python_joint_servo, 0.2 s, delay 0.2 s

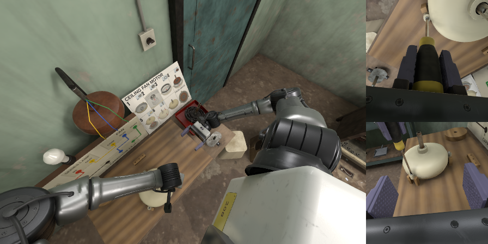R joints -20 60 -28 106 -24 47 -129, 278 -254 1002, 26 96 -9, 96 -26 0, 92. L joints 90 -9 -130 117 -111 55 -120, 250 -57 1016, 0 0 -100, 96 29 0, 29. Torso joints 547. Base. Camera 193 -52 1675, 23 -37 -90, -85 -53 0
right.servo_j([-0.342, 1.041, -0.491, 1.856, -0.420, 0.814, -2.249])
right.gripper.move(0.092)
left.servo_j([1.566, -0.153, -2.271, 2.050, -1.943, 0.966, -2.099])
left.gripper.move(0.029)
torso.move(0.547)
base.move(0.000, 0.000, 0.000)

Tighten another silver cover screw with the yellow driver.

right.servo_j([-0.345, 1.046, -0.487, 1.865, -0.417, 0.810, -2.247])
left.servo_j([1.603, -0.162, -2.270, 2.069, -1.924, 0.947, -2.205])
left.gripper.move(0.000)
torso.move(0.545)
